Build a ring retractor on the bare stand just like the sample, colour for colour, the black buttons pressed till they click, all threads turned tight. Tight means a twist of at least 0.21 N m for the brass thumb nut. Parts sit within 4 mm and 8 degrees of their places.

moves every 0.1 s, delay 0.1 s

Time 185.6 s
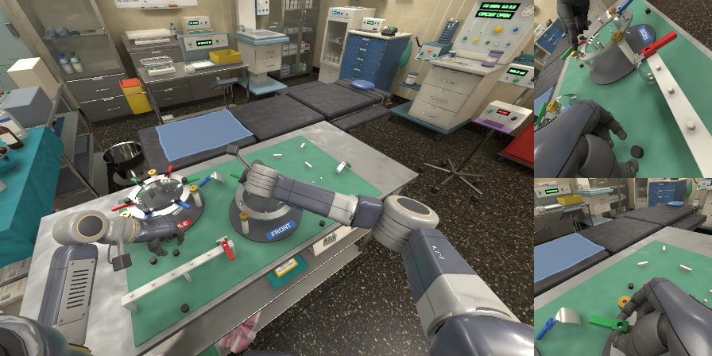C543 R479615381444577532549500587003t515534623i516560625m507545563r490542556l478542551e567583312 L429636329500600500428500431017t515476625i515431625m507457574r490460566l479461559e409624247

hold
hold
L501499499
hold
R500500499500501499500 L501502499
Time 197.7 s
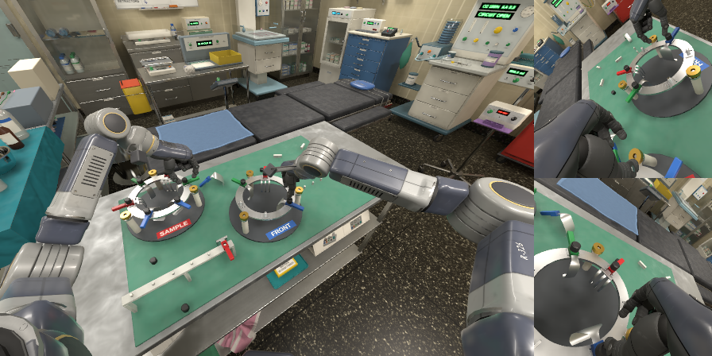C543 R516615368499600500476499597018t519523624i515569626m507543574r490540566l478539559e593564306 L437603370500600501418500443017t515476625i515430625m506457574r490459566l478461559e397592295

R502524500t498499500
R503528500t497499500
R504529499
Rt498501502
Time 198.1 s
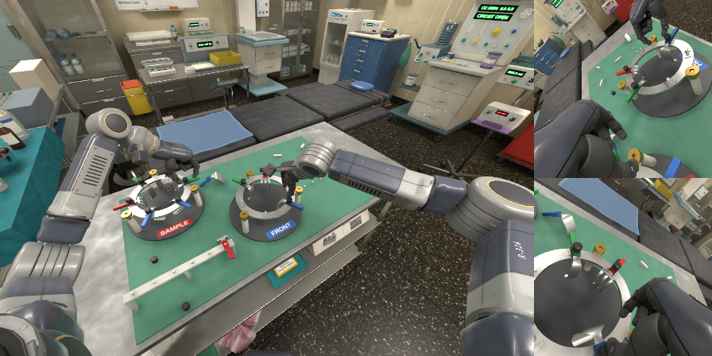C543 R516616369499600499476500597019t516523623i515569626m507543574r490540566l478539559e593565307 L437603371500600501418500443017t515476625i515430625m506457574r490459566l478461559e397592296

hold
Rt498500503
R505527501t498500502
R505516501
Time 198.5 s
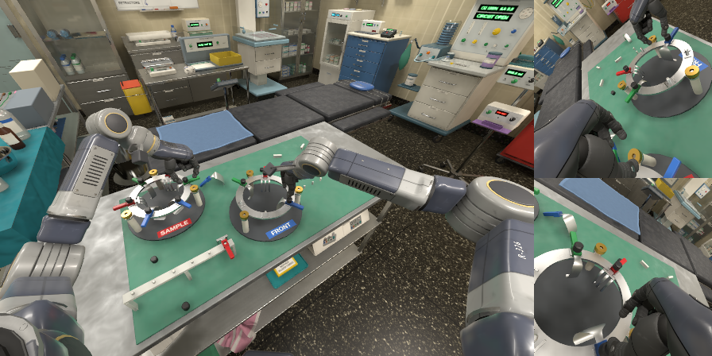C543 R516615369499600499476501597018t516524624i515569626m507543574r490540566l478539559e593565307 L437603371500600501418500443017t515476625i515430625m506457574r490459566l478461559e397592296

R505501501t497501502
R502492499503498499500
R497486495503493500500e504491498
R487487484502484501500t500500499
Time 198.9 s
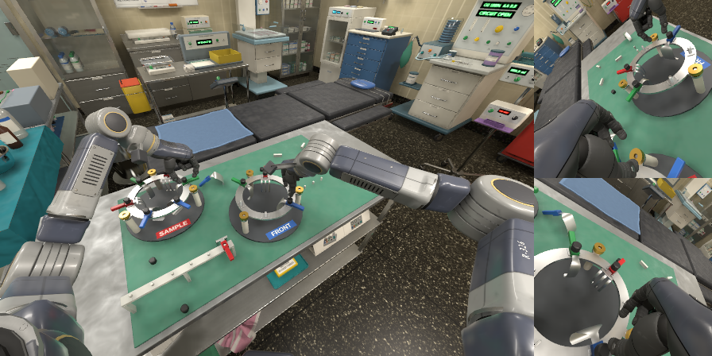C543 R515612366500600499472501596017t513524626i515569626m507543574r490540566l478539559e593562304 L437604370500600500418500443017t515476625i515430625m506457574r490459566l478461559e397591293

R479493476502475500500t502500499
R473499474501470500500
R472502475500468500500t501500499e496507502
R471503475500467501500e492508504
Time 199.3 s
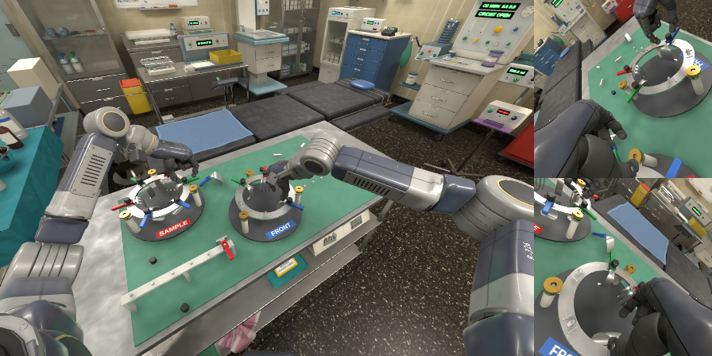C543 R504611357500600500435500576017t515524625i515569626m507543574r490540566l478539559e593564305 L437603370500600500418500443017t515476625i515430625m506457574r490459566l478461559e397592294

R472502475500467501500e490510505
R472501474500467500500e486512507
R472501473500467500500e481512509
R472502474500467500500e478511510
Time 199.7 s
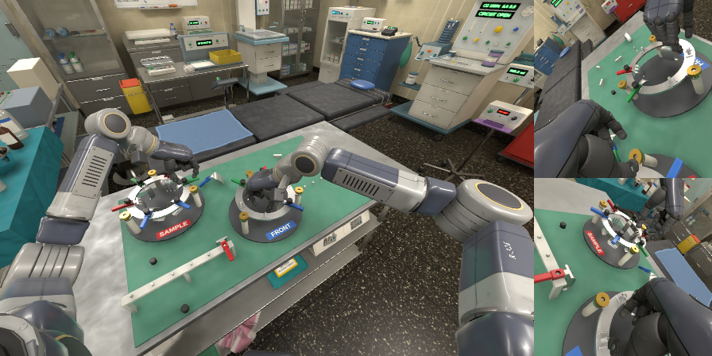C543 R492612346500600500406500535017t515524624i515569626m507543574r490540566l478539559e587569307 L437604370500600500418500443017t515476625i515430625m506457574r490459566l478461559e397592294

R472502475500467500500e474510511
R472503474500467500500e470510511
R472503474500467501500e466508511
R473504474500468500500
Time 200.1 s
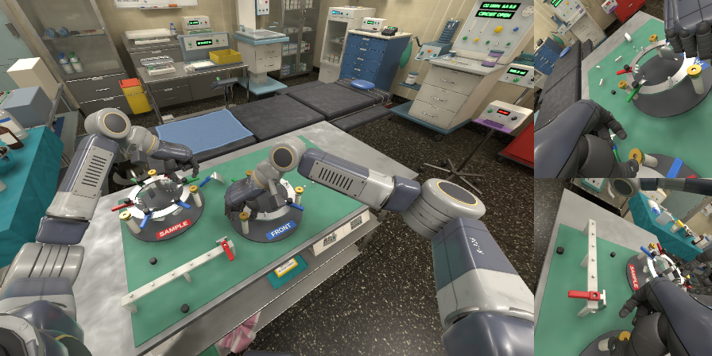C543 R479614335500600500401500486017t515524624i515569626m507543574r490540566l478539559e575572312 L437604370500600500418500443017t515476625i515430625m506457574r490459566l478461559e397592294

R474505476501469500500
R480507480500475500500
R486508486500483501500
R493505492500491501500
